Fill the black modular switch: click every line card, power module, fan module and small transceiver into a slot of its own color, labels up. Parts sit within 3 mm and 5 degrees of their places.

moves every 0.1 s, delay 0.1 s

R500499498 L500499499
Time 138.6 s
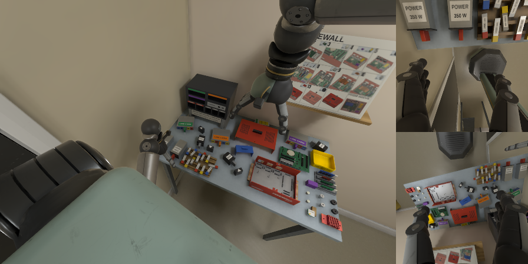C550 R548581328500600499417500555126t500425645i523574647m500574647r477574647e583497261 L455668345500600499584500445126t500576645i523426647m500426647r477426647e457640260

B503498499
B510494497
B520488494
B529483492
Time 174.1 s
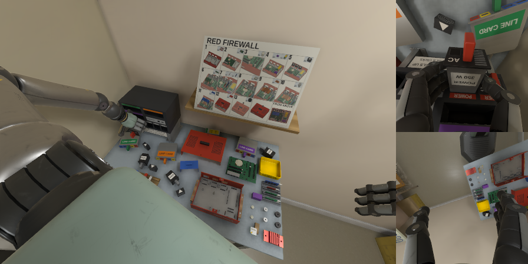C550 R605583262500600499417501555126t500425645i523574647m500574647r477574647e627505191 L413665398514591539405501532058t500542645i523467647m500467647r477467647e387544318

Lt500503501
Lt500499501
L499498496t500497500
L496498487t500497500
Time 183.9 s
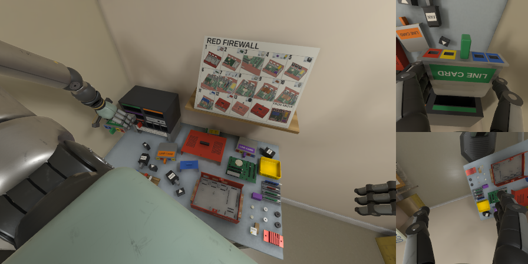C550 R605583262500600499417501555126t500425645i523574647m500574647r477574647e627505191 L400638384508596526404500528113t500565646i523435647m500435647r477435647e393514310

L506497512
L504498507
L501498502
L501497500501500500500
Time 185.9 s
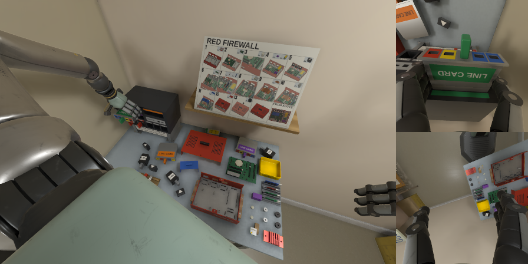C550 R605583262500600499417501555126t500425645i523574647m500574647r477574647e627505191 L406638400509596526405500531113t500565646i523435647m500435647r477435647e395522319

Lt500491502i500505501m500505501r500505501
Lt500500501i500499500m500499500r500499500
Lt500500501
Lt500500501i500499500m500499500r500499500
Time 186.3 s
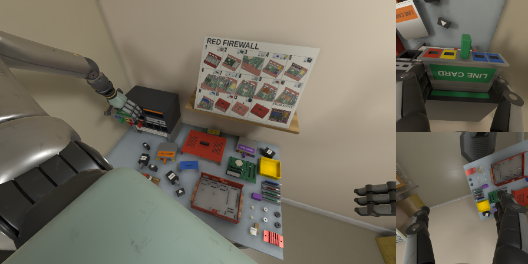C550 R605583262500600499417501555126t500425645i523574647m500574647r477574647e627505191 L406638401509596526405500531116t500568645i523434647m500434647r477434647e395522319

Li500499500m500499500r500499500
Lt500502500i500497500m500497500r500497500
Lt500507499i500494500m500494500r500493500
Lt500508499
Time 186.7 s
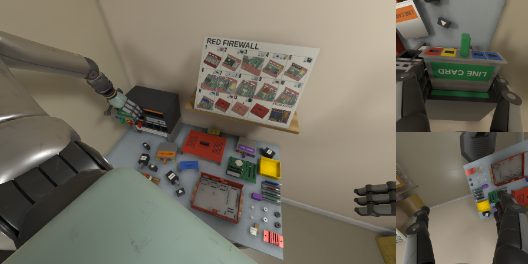C550 R605583262500600499417501555126t500425645i523574647m500574647r477574647e627505191 L406637401509596526405500531123t500570646i523430647m500430647r477429646e395522319

Lt500506499i500496500
Lt500502500m500499500
hold
L500499496
L496499487
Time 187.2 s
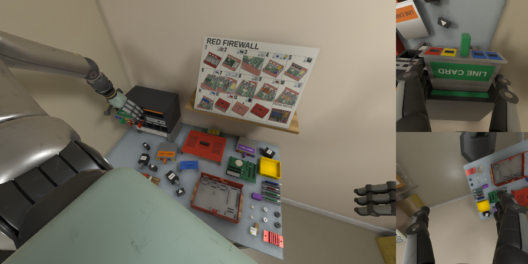C550 R605583262500600499417501555126t500425645i523574647m500574647r477574647e627505191 L406638401509596526405500531126t500576645i523426647m500426647r477426646e395522319

L493498476
L490498467
L488498462
L491499462501501500500
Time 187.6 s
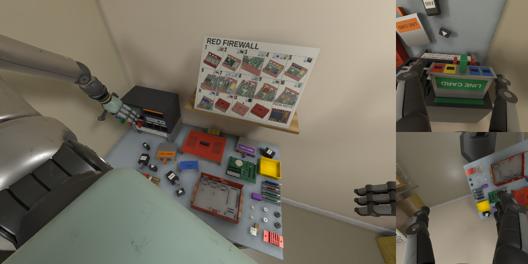C550 R605583262500600499417501555126t500425645i523574647m500574647r477574647e627505191 L403637390509596526405500531126t500576645i523426647m500426647r477426646e393517314

L496499464503502499500
L508500470506503497500
L520501476510505496500
L526501479512507495500e496495485
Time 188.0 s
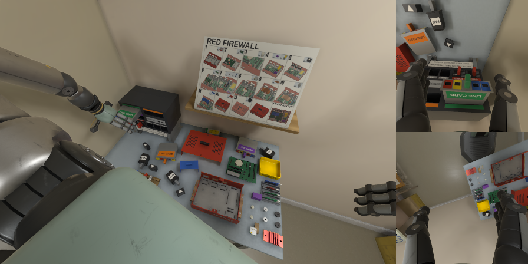C550 R605583262500600499417501555126t500425645i523574647m500574647r477574647e627505191 L404638377512594533406500534126t500576645i523426647m500426647r477426646e391511305

L527500482512507495500
L522500485510505495500
L517500491508504496500
L511500500
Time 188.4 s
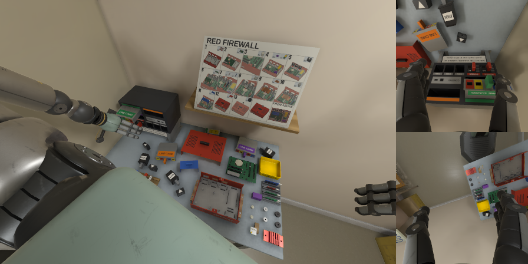C550 R605583262500600499417500555126t500425645i523574647m500574647r477574647e627505191 L414638371522586546410500543126t500576645i523426647m500426647r477426646e389509299

L508499508
L506499516
L507499520
L509497527501501500500
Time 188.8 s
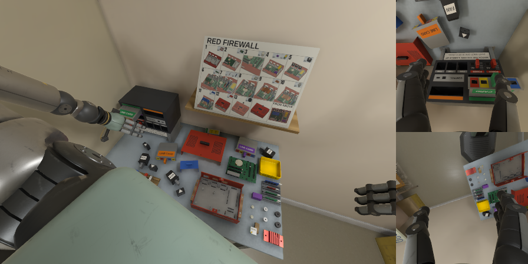C550 R606583262500600500417500555126t500425645i523574647m500574647r477574647e627505192 L417638375522585547410500543126t500576645i523426647m500426647r477426646e389511301

L510499530
L509499530
L509499527
L508499520t500498500
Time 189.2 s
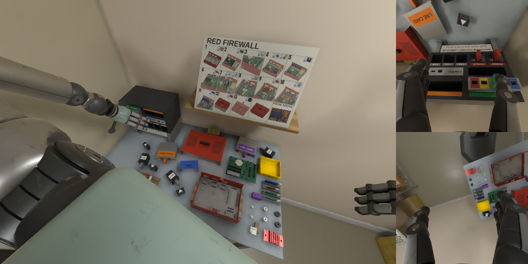C550 R606583262500600499417500555126t500425645i523574647m500574647r477574647e627504192 L421637386522585548410500543126t500577645i523426647m500426647r477426646e388516305

L506498514
L504498511
L504498511
L506498515t500499501
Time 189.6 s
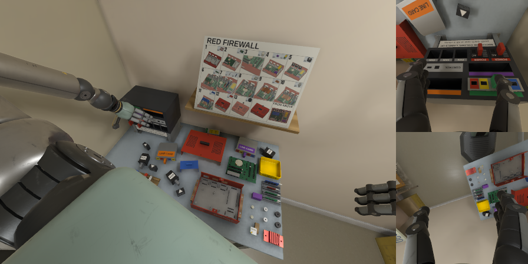C550 R605583262500600500417500555126t500425645i523574647m500574647r477574647e627505192 L423637392522585547410500543126t500575644i523426647m500426647r477426646e388520308

L507498517
L506498517
hold
hold
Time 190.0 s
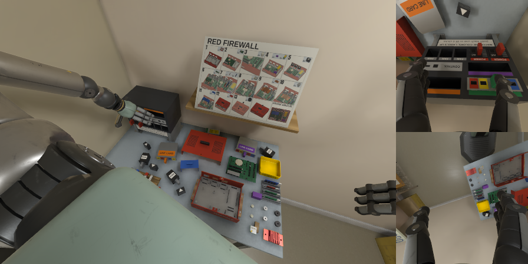C549 R606583262500600500417500555126t500425645i523574647m500574647r477574647e627505194 L423637395520586547408500539126t500575645i523426647m500426647r477426646e388522311

hold
L501498503
L497499491
L496502478
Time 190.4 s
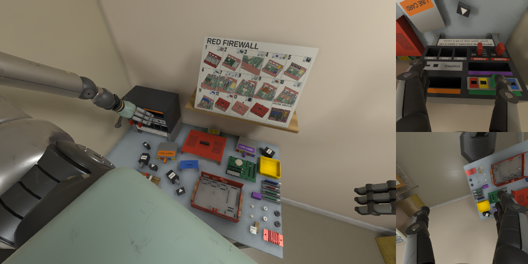C550 R606583262500600500417500555126t500425645i523574647m500574647r477574647e627505193 L423637393521585548408500540126t500576645i523426647m500426647r477426646e388521310

L497506468499502500500
L507514469497497501500t500501500
L519523477495494501500t500501500
L529532485493491502500
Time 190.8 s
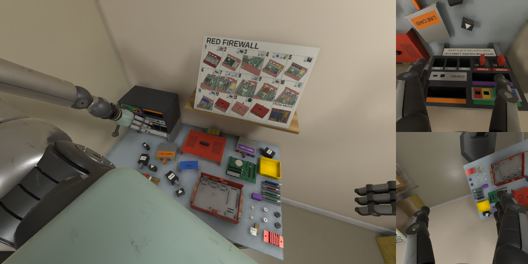C550 R605583262500600499417501555126t500425645i523574647m500574647r477574647e627505191 L424642381520587546408500539126t500576645i523426647m500426647r477426646e388518306

L534538489491490502500
L536540490491489502500
L535539490492489502500
L534538488492489502500
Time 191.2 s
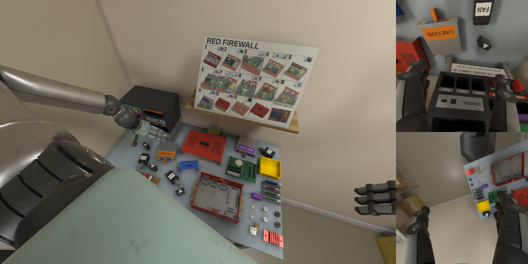C550 R606583262500600499417501555126t500425645i523574647m500574647r477574647e627504191 L439659376511592537403502524126t500576645i523426647m500426647r477426646e387536315

L534538487492489502500
L530537489493490502500
L525537491494492502500
L514530496
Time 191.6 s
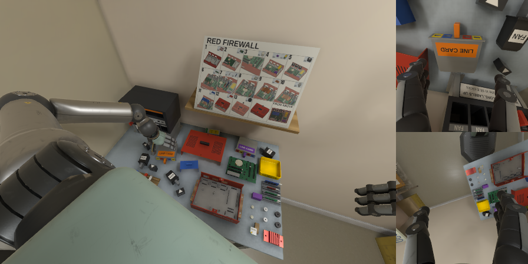C550 R605583262500600500417500555126t500425645i523574647m500574647r477574647e627505191 L452676372504596528400502508126t500576645i523426647m500426647r477426646e390566321

L505524498499499501500
L499513499
hold
L499500498
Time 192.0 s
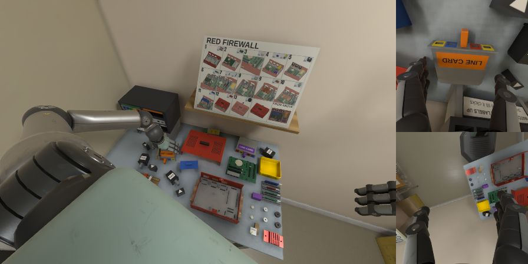C550 R605583262500600499417501555126t500425645i523574647m500574647r477574647e626505191 L454685371502597526400501506126t500576645i523426647m500426647r477426646e394577322

hold
hold
hold
hold
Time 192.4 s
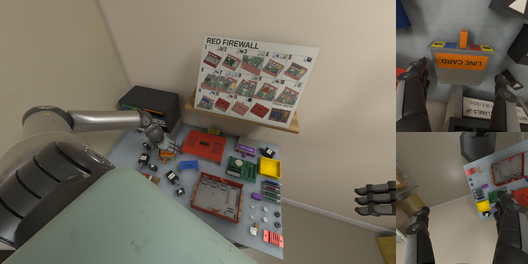C550 R605583262500600499417500555126t500425645i523574647m500574647r477574647e626505191 L454685372502597526400501506126t500576645i523426647m500426647r477426646e394578322

hold
L500499499
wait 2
L501507499
L502516498
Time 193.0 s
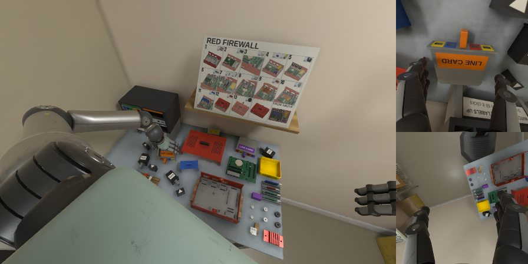C550 R605583262500600499417500555126t500425645i523574647m500574647r477574647e627505191 L454685372502597526400501506126t500576645i523426647m500426647r477426646e394578322

L501519498500499499500
L500516499
L500509499
hold
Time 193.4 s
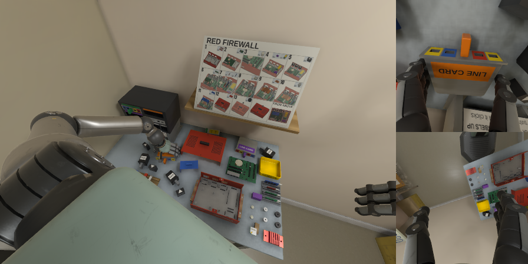C550 R605583262500600499417501555126t500425645i523574647m500574647r477574647e627504191 L455693371503597526400501505126t500576645i523426647m500426647r477426646e396583321

hold
L500499499
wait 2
Lt500498500i500502500m500502500r500502500
Lt500495500i500505500m500505500r500505500
Li500505500m500505500r500505500
Lt500496500i500504500m500505500r500505500
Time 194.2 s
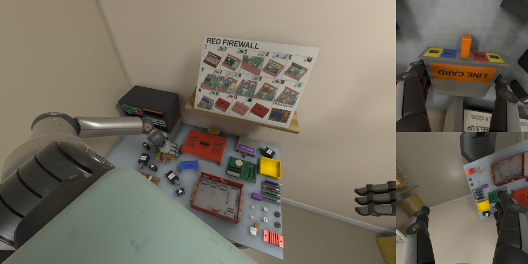C550 R605583262500600499417500555126t500425645i523574647m500574647r477574647e627505191 L455693371503597526400501505125t500573646i523429647m500430647r477429647e396583321

Lt500497500i500504500m500505500r500505500
Lt500497500i500504500m500505500r500505500
Lt500497500i500504500m500501500r500505500
Lt500502500i500504500m500499500r500499500
Lt500501500i500499500m500501500r500501500
Lt500487503i500505501m500508501r500507501
Lt500470504i500512503m500516503r500516503
Lt500460503i500520503m500520503r500520503
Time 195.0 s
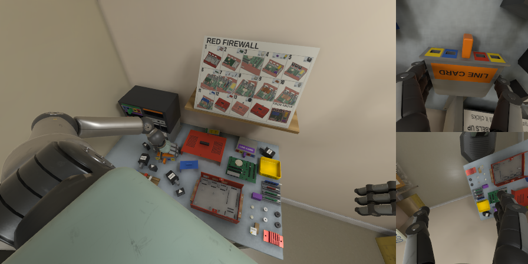C550 R605583262500600499417500555126t500425645i523574647m500574647r477574647e627505191 L455693371503597526400501505117t500570645i523435647m500435647r477435647e396583321

Lm500521503r500520503
Lt500463501i500521502m500522502r500522502
L500497499
L500488499
L500476499
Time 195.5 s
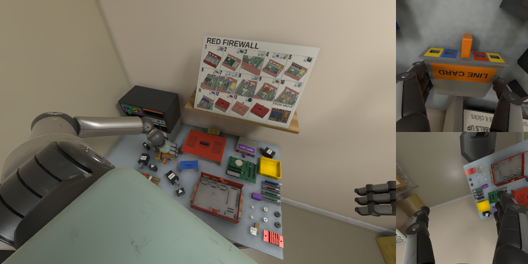C550 R605583262500600499417500555126t500425645i523574647m500574647r477574647e627504191 L455693371503597525400502505113t500567646i523437647m500436647r477436647e396583321

L500465499
L498460498500501500500
L492456499500503500500
L485454499500506500500
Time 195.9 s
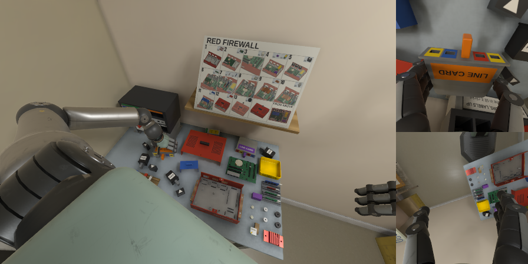C550 R605583262500600499417501555126t500425645i523574647m500574647r477574647e627504191 L454678371503597526400502507113t500567645i523437647m500436647r477436647e393574322

L479454499500507500500
L476453499500508500500
L476453499500508500500
L476453500500508500500
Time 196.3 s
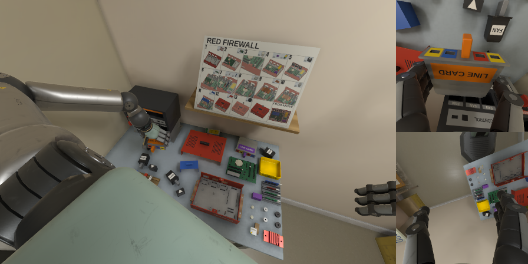C550 R605583262500600499417501555126t500425645i523574647m500574647r477574647e627505191 L444656371506597525402501519113t500567645i523437647m500436647r477436647e387545318

L477455500501508500500
L479459500501508500500
L486467504500506500500
L492477509500504500500
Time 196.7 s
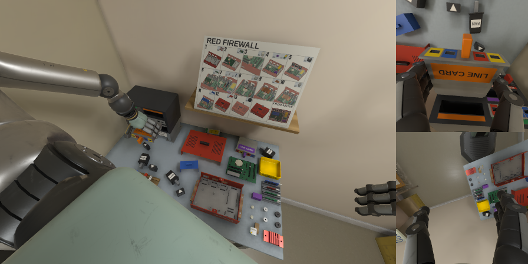C550 R605583262500600499417501555126t500425645i523574647m500574647r477574647e627505191 L435641372509596525404501529113t500567645i523437647m500436647r477436647e387528311

L498488513
L502496513
L504499510
L503498506
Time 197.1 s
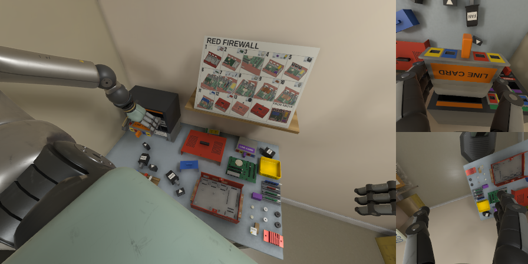C550 R605583262500600499417501555126t500425645i523574647m500574647r477574647e627504191 L435637378509596525405501531113t500567645i523437647m500436647r477436647e387526311

hold
L501497499
hold
hold
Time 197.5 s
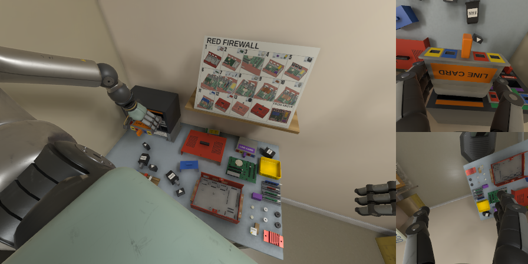C550 R605583262500600499417501555126t500425645i523574647m500574647r477574647e627505191 L436637379509596525405501531113t500567645i523437647m500436647r477436647e387528312

hold
L502498503
L503497507500499500500
L503498507
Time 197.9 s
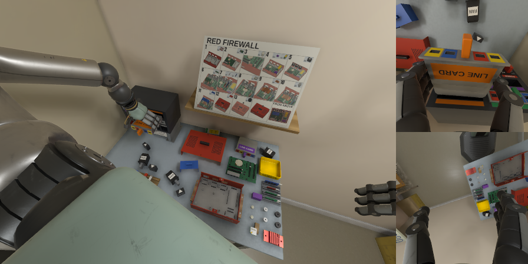C550 R605583262500600499417501555126t500425645i523574647m500574647r477574647e627505191 L436637381509596525405501531113t500567645i523437647m500436647r477436647e387529312

L503498507
L504498508
L504497510
L505498512
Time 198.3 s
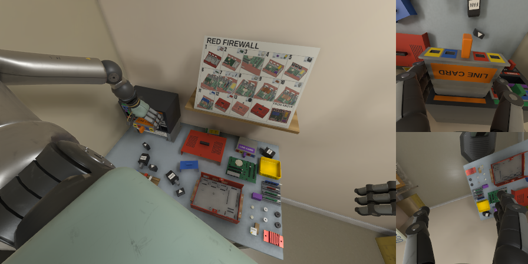C550 R605583262500600499417501555126t500425645i523574647m500574647r477574647e627505191 L437637385509596525405501530113t500567645i523437647m500436647r477436647e388533315

L505498513
L504499508
hold
L500498498
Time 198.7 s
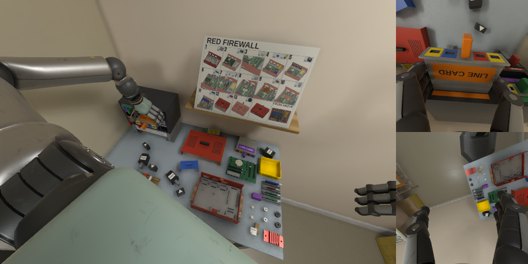C550 R605583262500600499417501555126t500425645i523574647m500574647r477574647e627505191 L439637390509596525405502530113t500567645i523437647m500437647r477436647e388540318

hold
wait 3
L501498497
hold
hold
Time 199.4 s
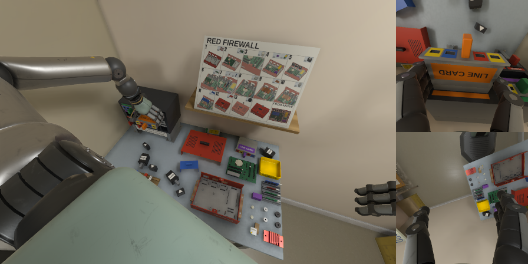C550 R605583262500600499417501555126t500425645i523574647m500574647r477574647e627504191 L439637389509596525405501530113t500567645i523437647m500437647r477436647e388540318

L500499498t500471503i500514502m500516502r500516502
Lt500490502i500505501m500505501r500505501
Lt500501500i500499500m500499500r500499500
hold
Li500499500m500499500
Lt500500501r500499500
Lt500502500i500497500m500497500r500497500
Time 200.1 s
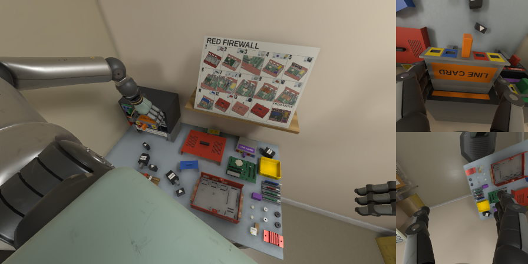C550 R605583262500600499417501555126t500425645i523574647m500574647r477574647e627505191 L439637389509596525405502530118t500570645i523435647m500435647r477434646e388540318

Lt500506500i500493500m500493500r500494500
Lt500507499i500492500m500492500r500493500
Lt500504500
hold
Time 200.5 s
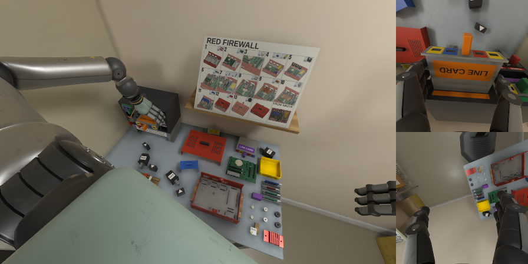C550 R605583262500600499417501555126t500425645i523574647m500574647r477574647e627505191 L439637389509596525405501530126t500575645i523428647m500428646r477428646e388540318

L500499498
L500499496
L496499487
L492498476
L489497466
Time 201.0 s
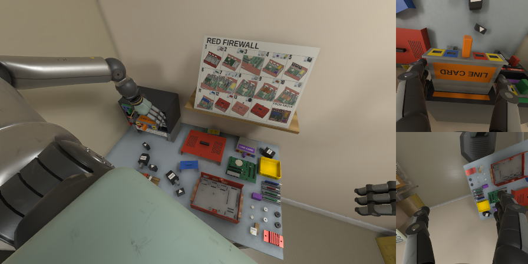C550 R605583262500600499417501555126t500425645i523574647m500574647r477574647e627504191 L439637387509596525405501530126t500576645i523426647m500426646r477426646e388537317

L489498462
L491499461501501499500
L496499464503502498500
L507500470507503497500
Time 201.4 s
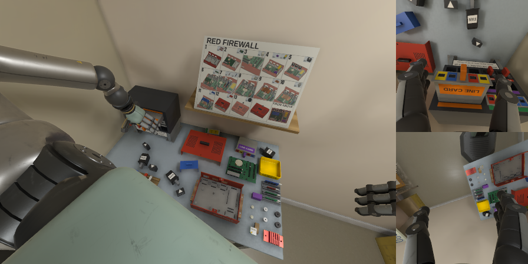C550 R605583262500600499417500555126t500425645i523574647m500574647r477574647e627505191 L434637371510596526405501531126t500576645i523426647m500426646r477426646e387520306

L518501477510505496500
L525502480512507496500
L526501483513507496500
L522500485511505496500
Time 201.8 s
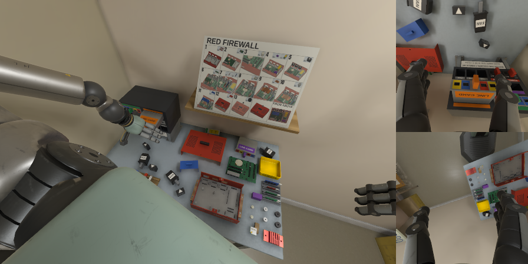C550 R605583262500600499417500555126t500425645i523574647m500574647r477574647e627505191 L441637363516591538407501538126t500576645i523426647m500426646r477426646e386518302

L516500490508504497500
L511500499505503498500
L507499508
L506499516
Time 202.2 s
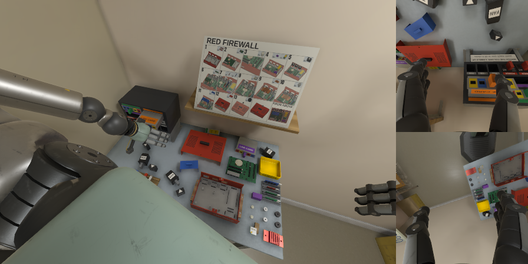C550 R605583262500600499417500555126t500425645i523574647m500574647r477574647e627505191 L449637360523585548410500544126t500576645i523426647m500426646r477426646e384520302

L507499521
L509498528
L511499535t500499501
L510501531t500498501
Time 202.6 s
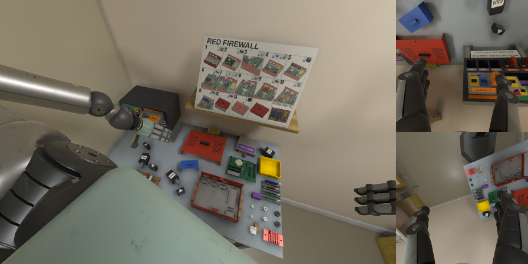C549 R606583262500600500417500555126t500425645i523574647m500574647r477574647e627505193 L451637368522585548409499542126t500577644i523426647m500426646r477426646e384525307

L509500529
L507499521t500497501
L505498513
L504498509t500498501
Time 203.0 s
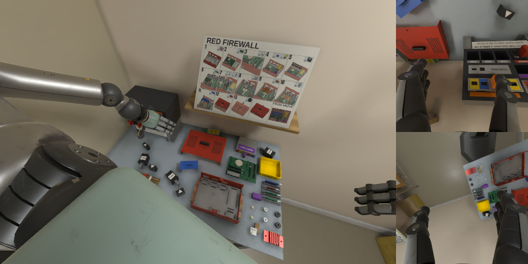C550 R605583262500600499417501555126t500425645i523574647m500574647r477574647e627504191 L455637378523585548410500543126t500576645i523426647m500426646r477426646e384533310

L504498510
L506498513
L506498517
L506498516
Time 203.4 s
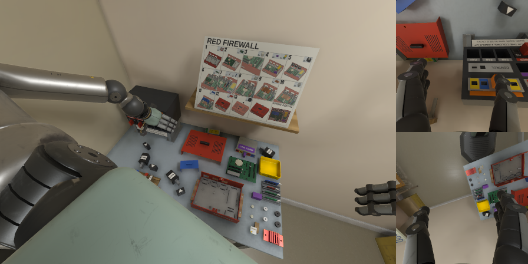C549 R606583262500600500417500555126t500425645i523574647m500574647r477574647e627505193 L456637383521585547409500541126t500576645i523426647m500426646r477426646e385538315

hold
hold
hold
L500498502t500498500
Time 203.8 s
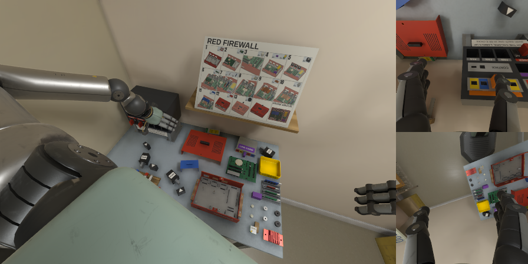C549 R606583262500600500417500555126t500425645i523574647m500574647r477574647e627505193 L457637384520586548408500539126t500576645i523426647m500426646r477426646e386539316

L497498490
L496500478t500499500
L498501469
L509503474502502499500t500501500
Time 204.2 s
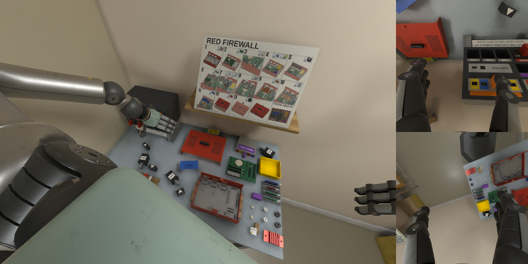C550 R606583262500600499417501555126t500425645i523574647m500574647r477574647e627504191 L455637378522585548409500542126t500574645i523426647m500426646r477426646e385533310

L524507484503501499500
L538512494504501499500t500501500
L546516501504500498500
L549517504504500498500
